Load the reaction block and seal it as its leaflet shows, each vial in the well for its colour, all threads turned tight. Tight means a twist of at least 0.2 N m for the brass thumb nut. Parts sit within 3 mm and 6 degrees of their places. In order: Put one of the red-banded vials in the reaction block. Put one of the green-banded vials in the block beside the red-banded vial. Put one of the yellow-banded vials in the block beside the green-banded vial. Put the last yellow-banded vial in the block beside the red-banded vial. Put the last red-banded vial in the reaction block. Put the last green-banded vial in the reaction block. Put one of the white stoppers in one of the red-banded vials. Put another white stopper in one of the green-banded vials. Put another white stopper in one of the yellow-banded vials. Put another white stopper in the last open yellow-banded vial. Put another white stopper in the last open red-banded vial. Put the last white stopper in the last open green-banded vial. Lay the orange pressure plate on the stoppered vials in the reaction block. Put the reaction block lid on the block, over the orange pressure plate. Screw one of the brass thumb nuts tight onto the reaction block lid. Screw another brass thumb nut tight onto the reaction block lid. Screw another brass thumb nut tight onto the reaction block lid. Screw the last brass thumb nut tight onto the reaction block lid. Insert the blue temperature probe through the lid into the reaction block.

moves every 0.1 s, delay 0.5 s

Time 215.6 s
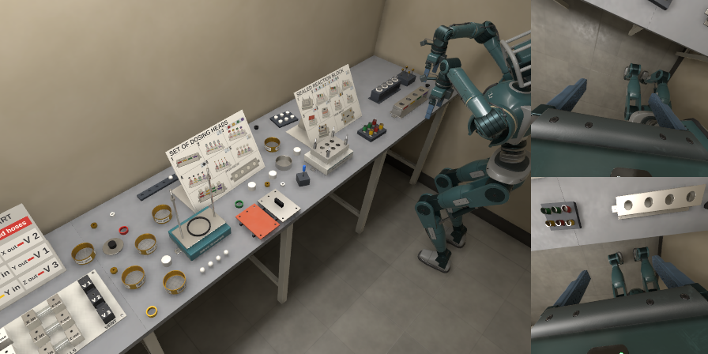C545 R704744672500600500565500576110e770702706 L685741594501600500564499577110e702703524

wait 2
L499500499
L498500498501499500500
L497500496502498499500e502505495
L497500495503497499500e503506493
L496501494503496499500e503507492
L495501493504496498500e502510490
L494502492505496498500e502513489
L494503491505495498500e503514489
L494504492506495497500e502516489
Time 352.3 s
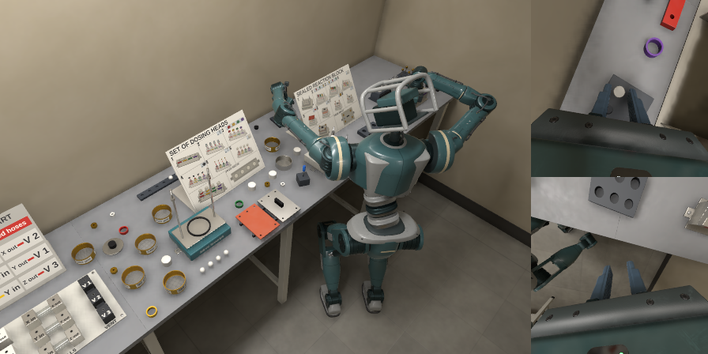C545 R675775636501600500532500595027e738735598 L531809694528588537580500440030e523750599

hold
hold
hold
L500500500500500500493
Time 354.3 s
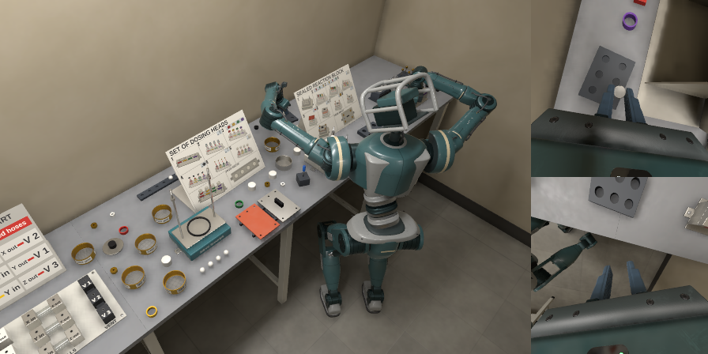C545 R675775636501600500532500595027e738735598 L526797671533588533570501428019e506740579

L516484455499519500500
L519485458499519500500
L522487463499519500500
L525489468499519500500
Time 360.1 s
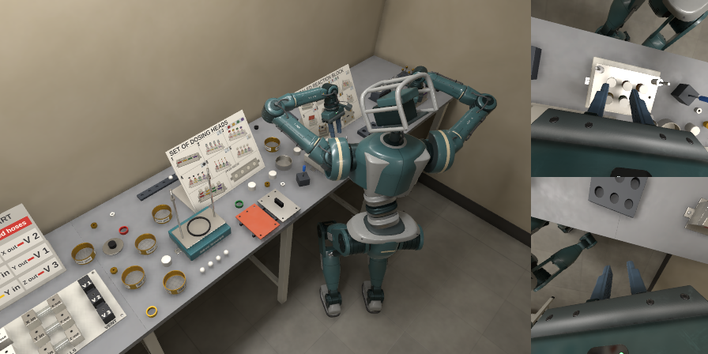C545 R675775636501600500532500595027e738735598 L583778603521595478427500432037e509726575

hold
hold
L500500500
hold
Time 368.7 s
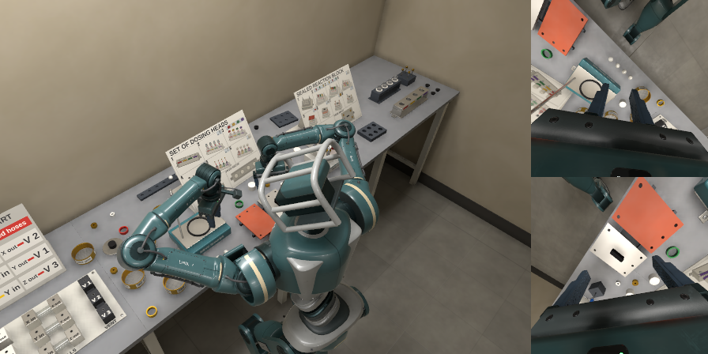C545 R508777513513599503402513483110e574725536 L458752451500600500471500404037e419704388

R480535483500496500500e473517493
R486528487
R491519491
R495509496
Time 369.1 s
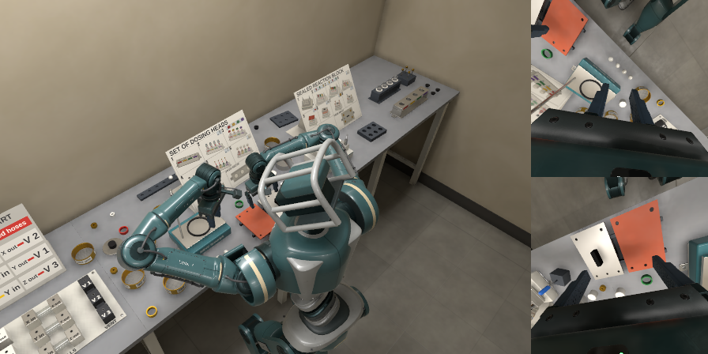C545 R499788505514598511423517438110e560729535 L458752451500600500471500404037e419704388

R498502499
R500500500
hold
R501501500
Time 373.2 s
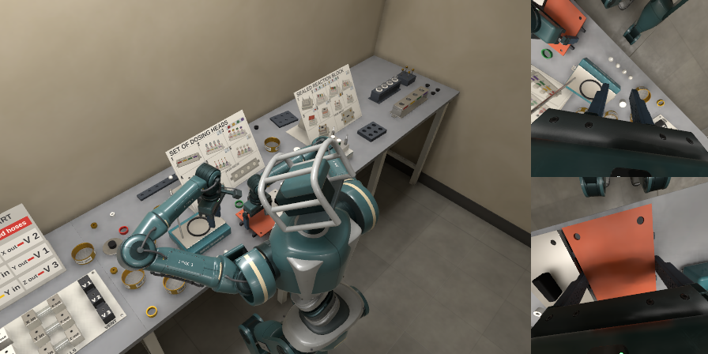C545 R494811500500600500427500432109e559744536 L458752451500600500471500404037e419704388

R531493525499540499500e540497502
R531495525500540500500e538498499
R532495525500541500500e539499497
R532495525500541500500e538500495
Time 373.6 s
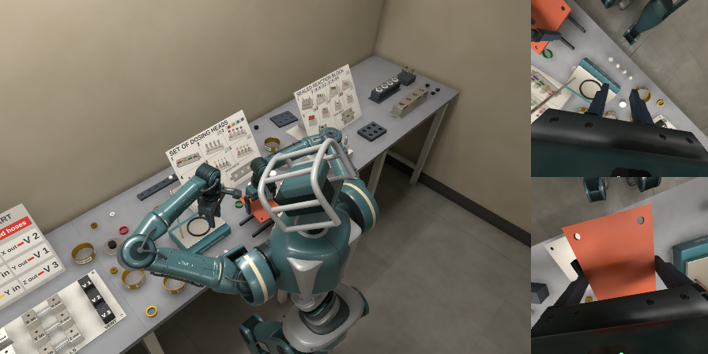C545 R498791503499600501417500445109e566733536 L458752451500600500471500404037e419704388

R531495524500541499500e537501494
R531495525500541499500e535501492
R531495525500541500500e534502490
R531495525500540500500e532503489
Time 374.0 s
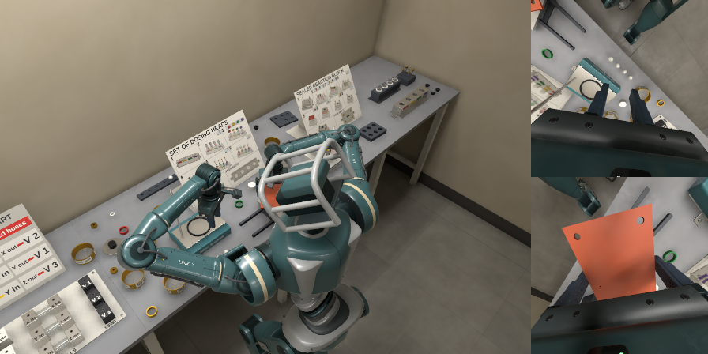C545 R511787514500600500400500500109e583731537 L458752451500600500471500404037e419704388

R531495525500541500500e530502488
R530495524500540499500
R531495524500540499500
R531495525500540500500
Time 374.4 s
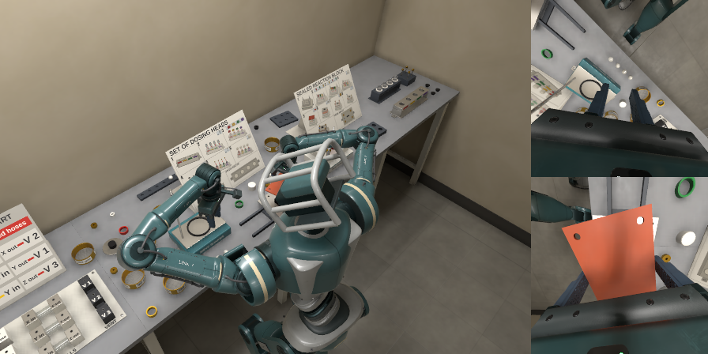C545 R525784525500600500420500559109e600731534 L458752451500600500471500404037e419704388

R531495525500541500500
R531495525500541500500
R530495524500540500500
R530495524500540499500
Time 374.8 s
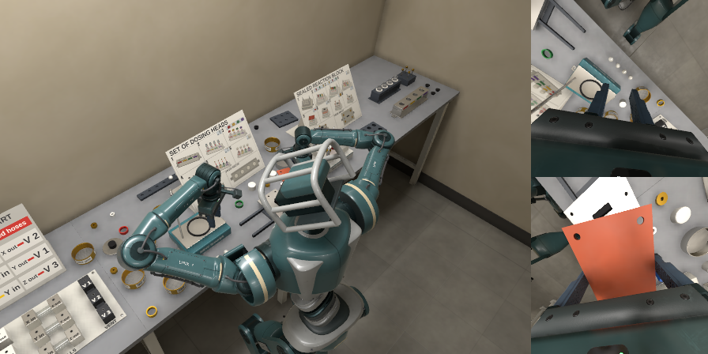C545 R538782536500600500469500595109e613733529 L458752451500600500471500404037e419704388

R532494525500541499500
R532495525500541500500
R531495524500540500500
R531495524500541500500
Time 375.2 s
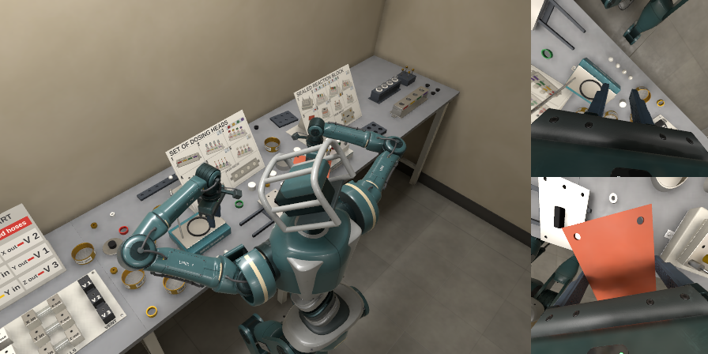C545 R552780547500600499531501595109e623736524 L458752451500600500471500404037e419704388

R531495525500541500500
R531495525500541499500
R530495525500540499500e501498498
R531494525501540500500e501495498
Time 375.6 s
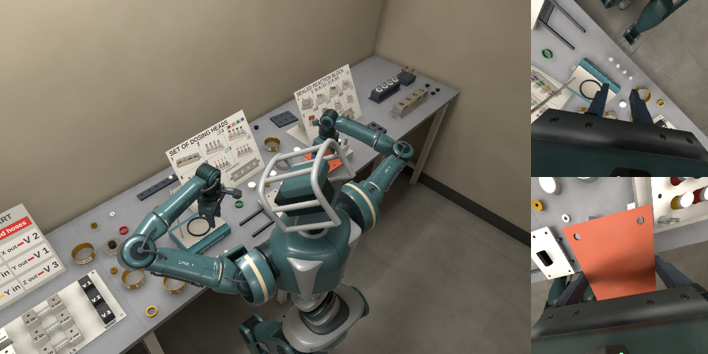C545 R566778558500600499580501560109e629738520 L458752451500600500471500404037e419704388

R531494524501540500500
R530495523500539500500
R524497520500532500500
R517497515500523499500
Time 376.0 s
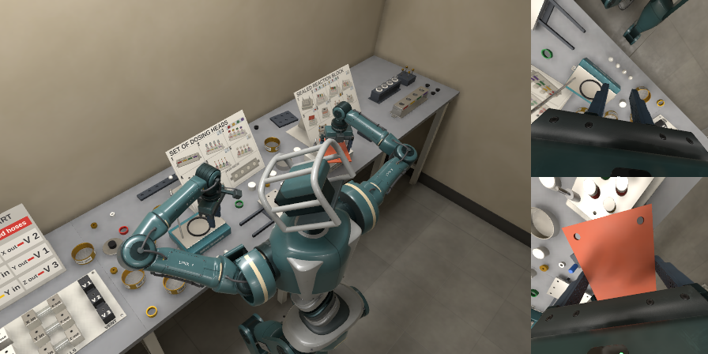C545 R579776569499600499600501501109e631739518 L458752451500600500471500404037e419704388

R509498507500512499500
hold
hold
hold
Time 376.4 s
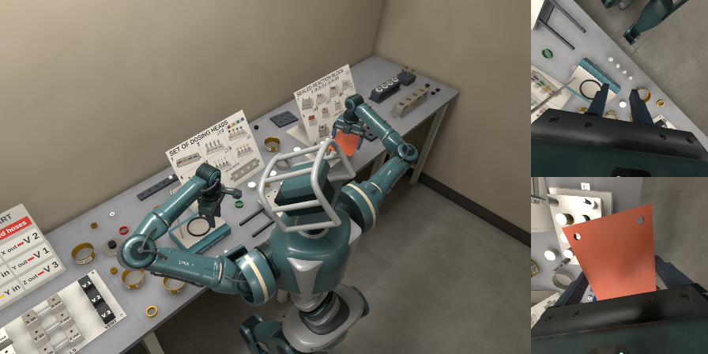C545 R593774579499600500583501444109e631737518 L458752451500600500471500404037e419704388

R493504508501500500500
R485508516
R477511523501500501500
R474514527
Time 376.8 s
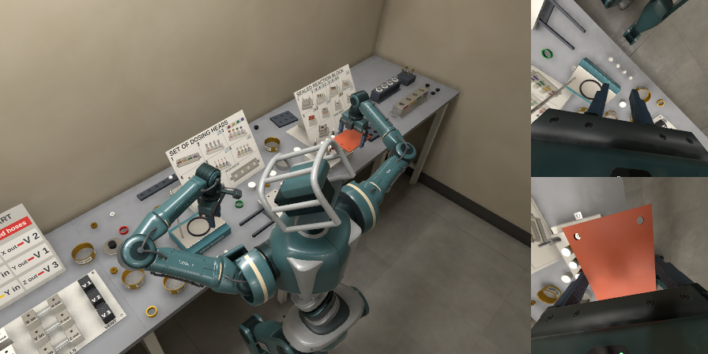C545 R598773583500600500568500427109e630737518 L458752451500600500471500404037e419704388

R474514528501500501500
R475513526
R480510520502500500500
R487506514
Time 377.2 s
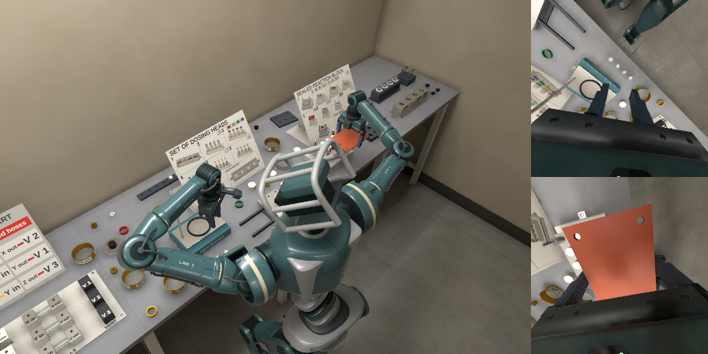C545 R594775587500600500568500427109e627736521 L458752451500600500471500404037e419704388

R494502507501500501500
R498501502
hold
hold
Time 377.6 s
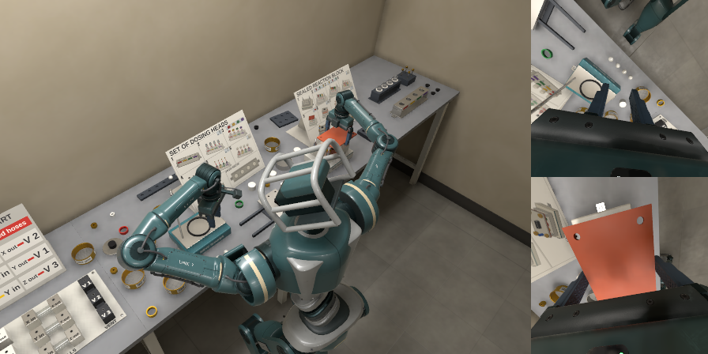C545 R583781598498600501568502427109e614735529 L458752451500600500471500404037e419704388

hold
R500502499499500499500
R500504498498500499500
R500505499
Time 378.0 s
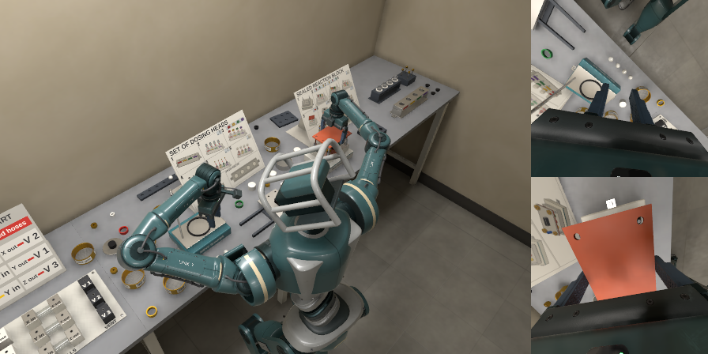C545 R580783602498600502568503427109e609735532 L458752451500600500471500404037e419704388

R500505500
R500505500
R500506500e501498499
R500506500
R500505500
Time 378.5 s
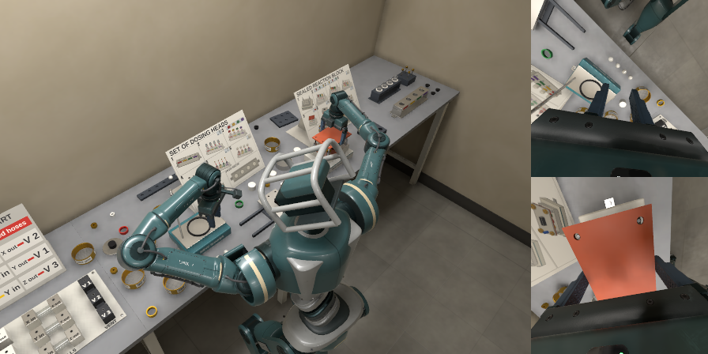C545 R580784602499600501568501427109e609736532 L458752451500600500471500404037e419704388

R500505500
R500505500
R500505499
R500506499
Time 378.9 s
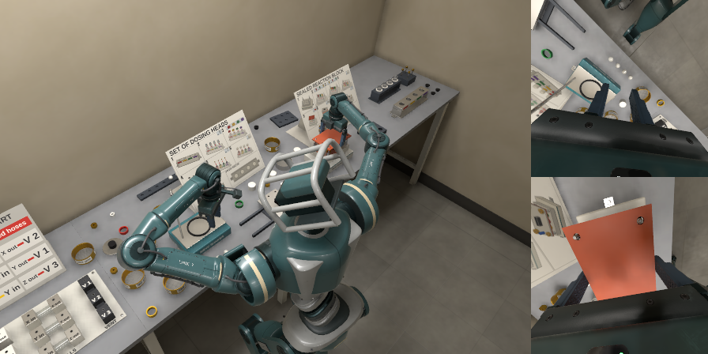C545 R580787602499600500568501427109e609736532 L458752451500600500471500404037e419704388

R500506500
R500505500
R500505500
hold
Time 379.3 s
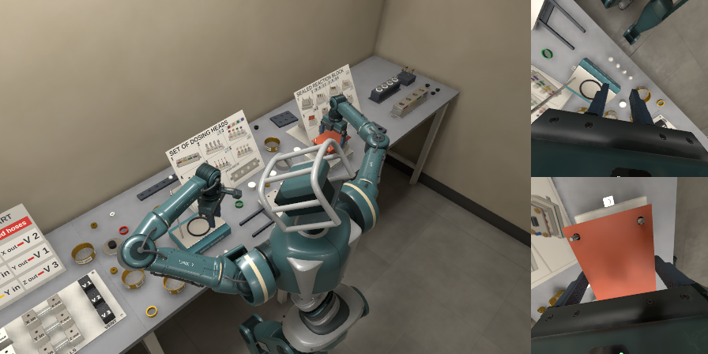C545 R580789602498600501568501427109e609736532 L458752451500600500471500404037e419704388

R500502500
R500500500
hold
hold
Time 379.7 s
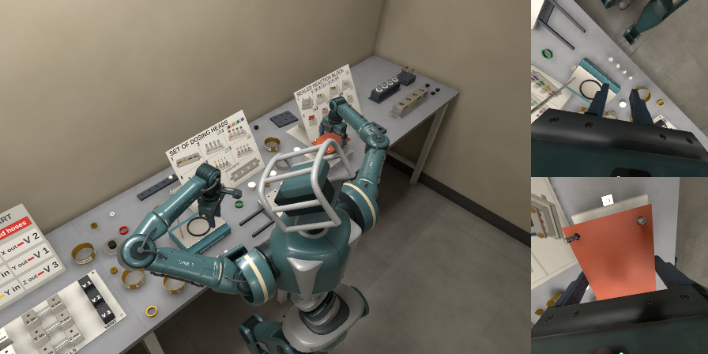C545 R580792601498600501568501427109e609737532 L458752451500600500471500404037e419704388

hold
hold
hold
R500500500500500500510
hold
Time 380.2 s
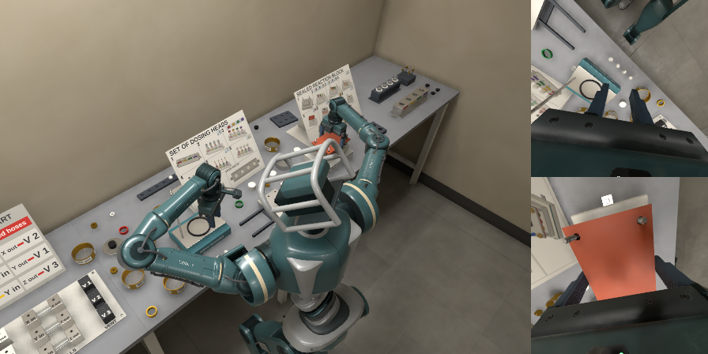C545 R580792601499600501568501427109e609737532 L458752451500600500471500404037e419704388

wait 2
R500501501501500501500
R500503501503500503500
R499505501505500505500
R499507502506500505500
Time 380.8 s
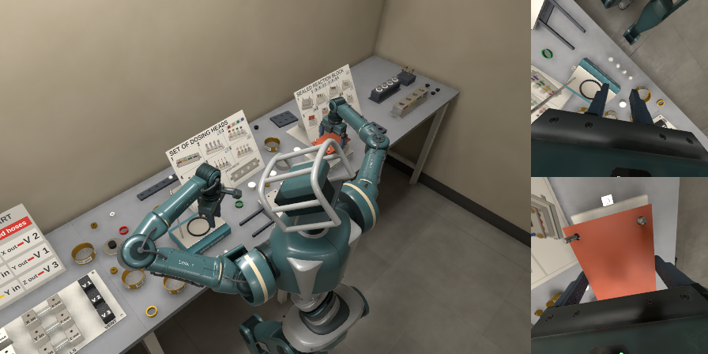C545 R580792601499600501568501427110e609737532 L458752451500600500471500404037e419704388

R499508502506500505500
R499508502505500505500
R499503501504500504500
hold
R500498500502500502500
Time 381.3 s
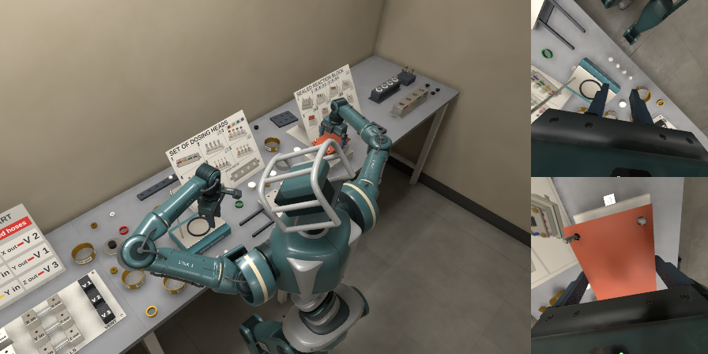C545 R580792602495600504568507427110e612738530 L458752451500600500471500404037e419704388

R500496501505500504500
R500495501506500506500
R500495500505500505500
R499497500504500503500
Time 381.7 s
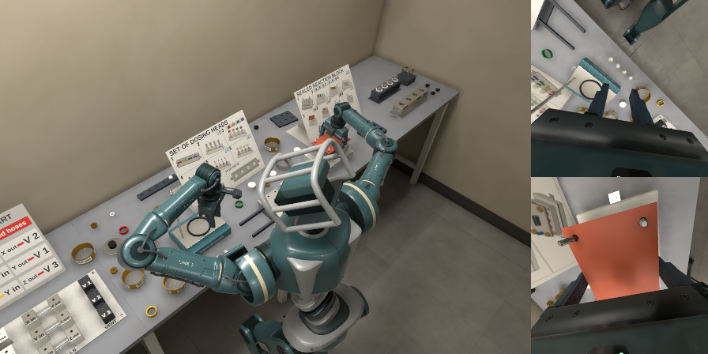C545 R579794602489599511567516428110e617740528 L458752451500600500471500404037e419704388

R499498501502500502500
hold
hold
hold
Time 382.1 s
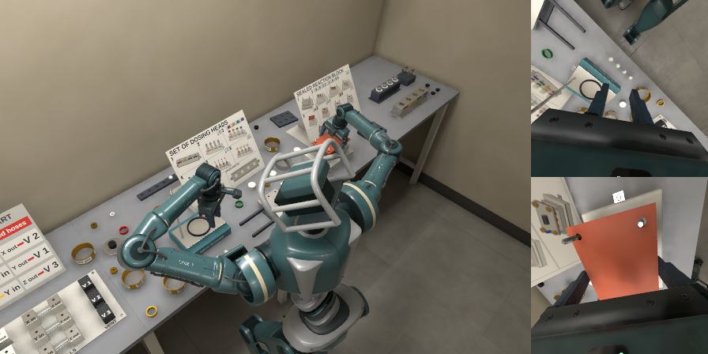C545 R579793603483597517566524429110e622740525 L458752451500600500471500404037e419704388

R502496498
R503492496
R504487495
R504484495
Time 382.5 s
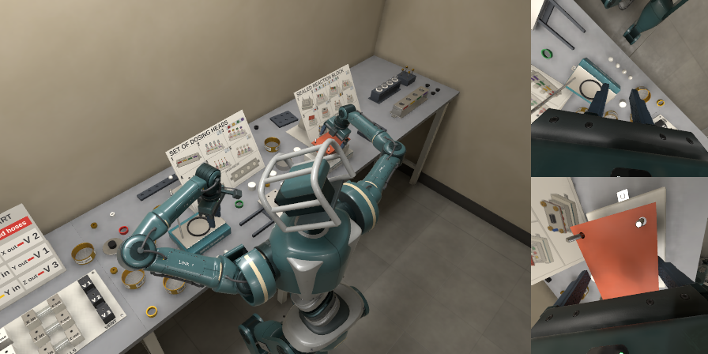C545 R579792603480596521565529430110e624740524 L458752451500600500471500404037e419704388

R504484496
R502486496500499500460
R496486492500496499460
R489486486499492499460
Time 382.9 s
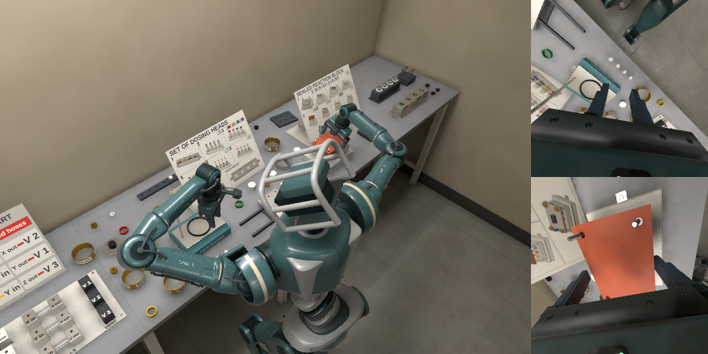C545 R580790602480596521565529430110e624740523 L458752451500600500471500404037e419704388

R479492475498484498460
R471499465497478496460
R468502461497476496460
R466503459497475496460
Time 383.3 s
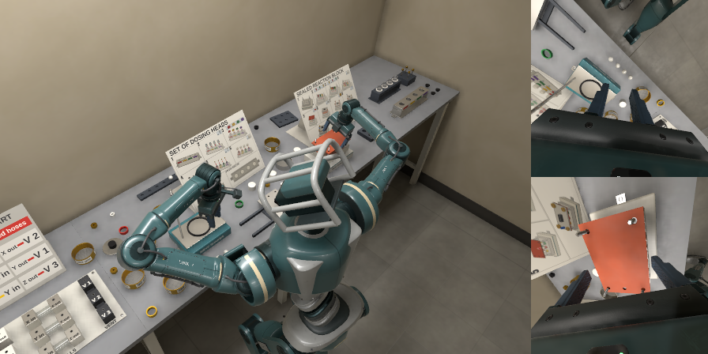C545 R581783599480596520566529431102e626739522 L458752451500600500471500404037e419704388

R467503459498475496500e495495503
R467503459498474495500
R467502460499474496500
R467502460499474496500
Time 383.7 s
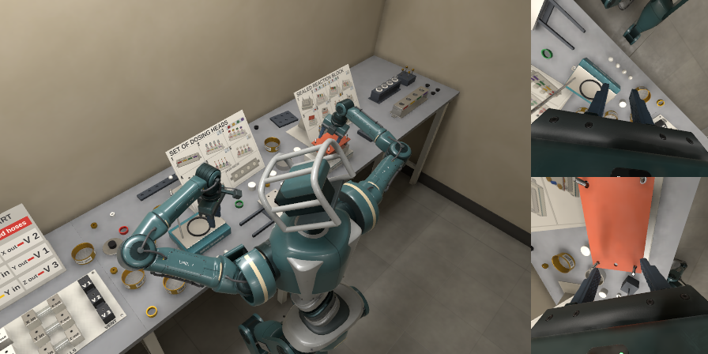C545 R571780587480597512583524450066e627739521 L458752451500600500471500404037e419704388

R468502460499475495500
R468503460500475495500
R467503461501474496500
R468502461501475496500e475493513
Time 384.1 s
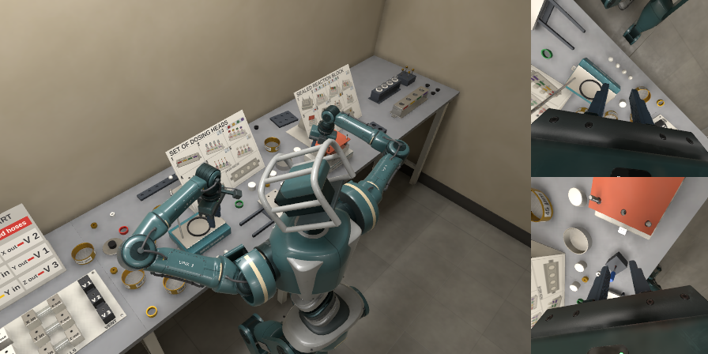C545 R556781569484599503597516484031e625738522 L458752451500600500471500404037e419705388

R468502462501475495500e472489513
R468503462502475496500
R469509463502478497500
R470516465501483498500
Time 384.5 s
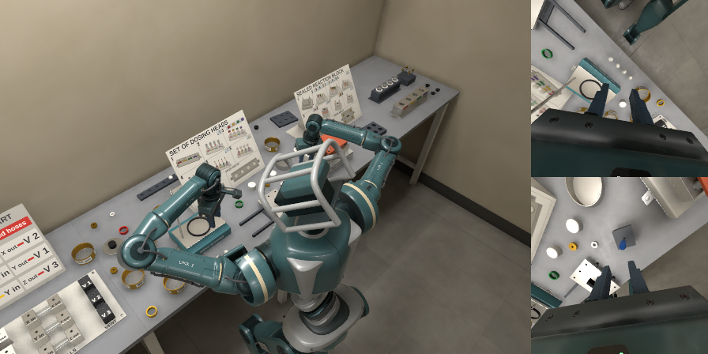C545 R542783552491600498597509522031e619737527 L458752451500600500471500404037e419705388

R475525471501490498500
R480530477500495499500
R486526484
R491520489
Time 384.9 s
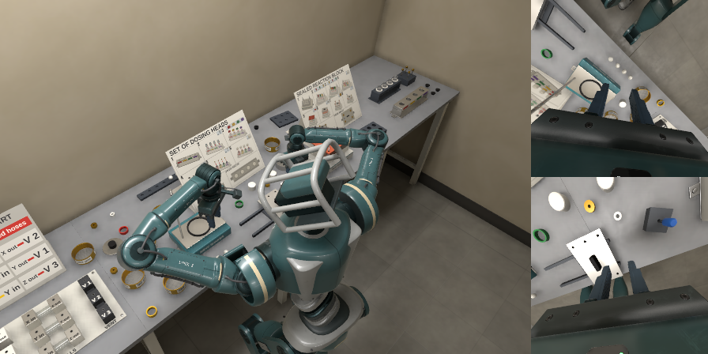C545 R528784535498600499582502557031e607733532 L458752451500600500471500404037e419705388

R495510495500500501500
R498503499
R500500500
hold
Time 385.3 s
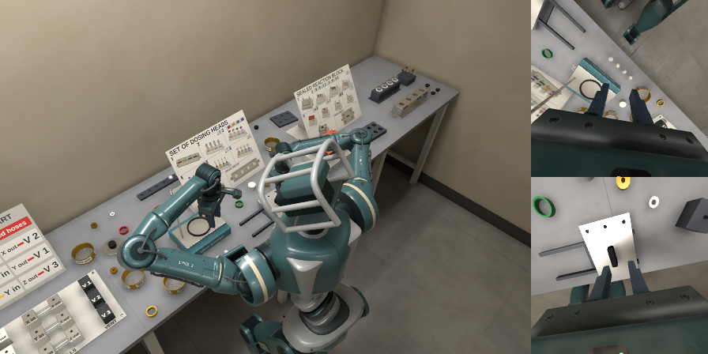C545 R518795523501600500573499568031e593735537 L458752451500600500471500404037e419705388

R500501500
R500509501
R499518501
R499521501e498506501
R500519501
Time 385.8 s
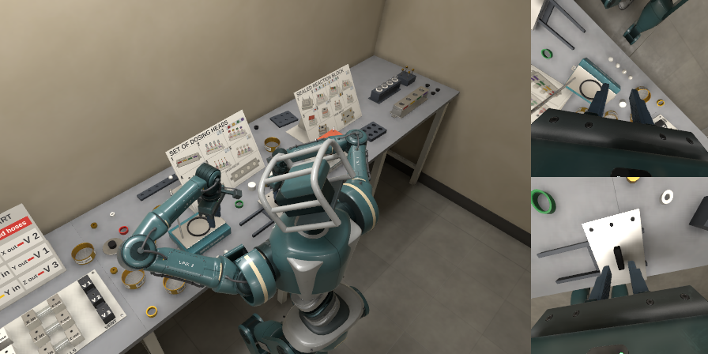C545 R517799521500600500573500568031e590737537 L458752451500600500471500404037e419705388

R500517500
R500514500
R500508500
hold
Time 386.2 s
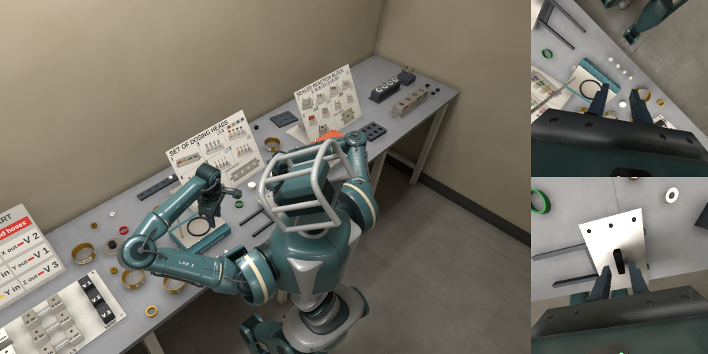C545 R516804521500600500573500568031e589739537 L458752451500600500471500404037e419705388

hold
R500500500501500500477
hold
hold
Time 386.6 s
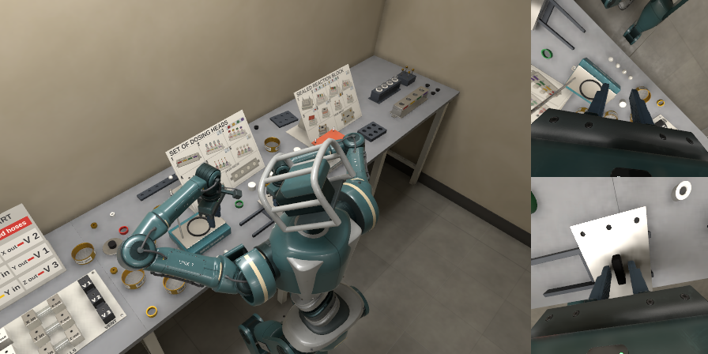C545 R516811521500600500573500568031e588742538 L458752451500600500471500404037e419704388

hold
hold
hold
hold
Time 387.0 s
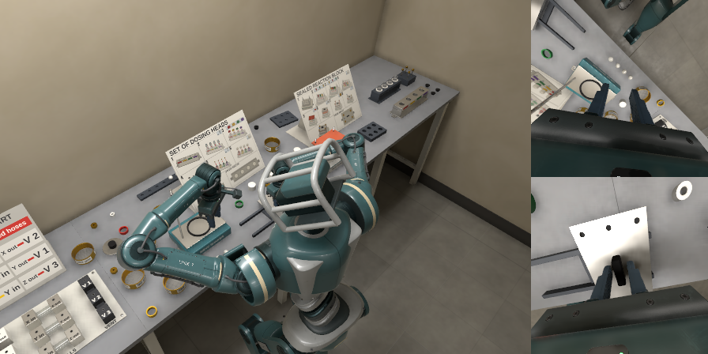C545 R516811521500600501573500568023e588742538 L458752451500600500471500404037e419704388

hold
R502487502
R504474505
R509463512
R516458519
R518456523e524482493
R519456524e522485493
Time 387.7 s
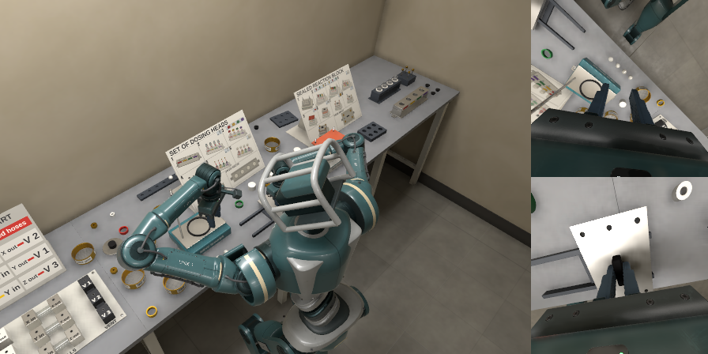C545 R516811521500600501573500568014e588742538 L458752451500600500471500404037e419704388

R519457524500499500500e519488493
R520459526500497500500e518490493
R524467530500491500500e519494492
R528477535500483500500e519498492
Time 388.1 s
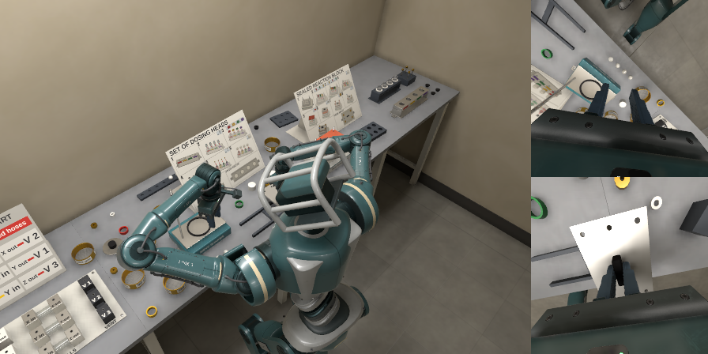C545 R520797526500600500573500568014e595737536 L458752451500600500471500404037e419704388

R531488539500476500500e520503492
R533495541501471500500e518506493
R533499541501469500500e514505494
R533500541501468500500
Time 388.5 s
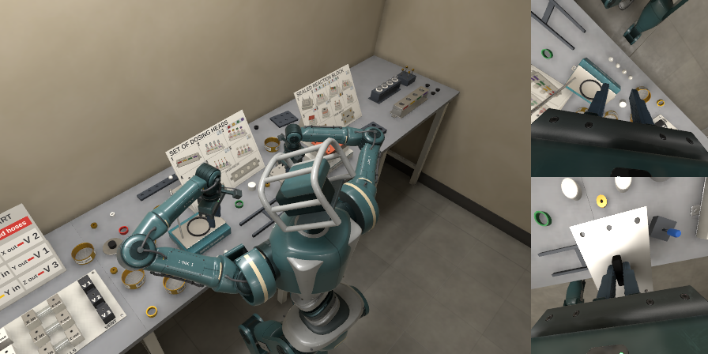C545 R529779537500600500572500570014e604731533 L458752451500600500471500404037e419704388

R532499541501468500500
R532499541501468500500
R532500541501468500500
R533500541501469499500
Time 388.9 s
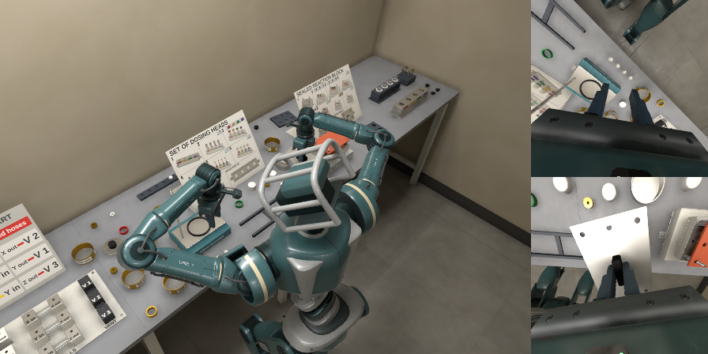C545 R542772554499600500544501590014e612732530 L458752451500600500471500404037e419704388

R532499541501469499500e493497503
R532500541501469500500e490495504
R530503539501471500500
R527506536501475500500
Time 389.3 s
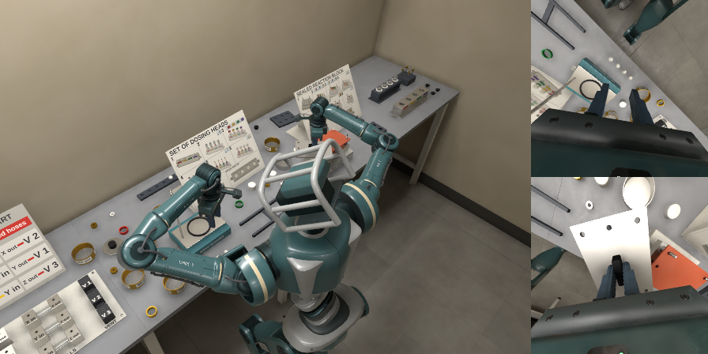C545 R556772572499600500497500600014e616734528 L458752451500600500471500404037e419704388

R519510526501484499500
R511511516502493499500
R504507507
R500502502
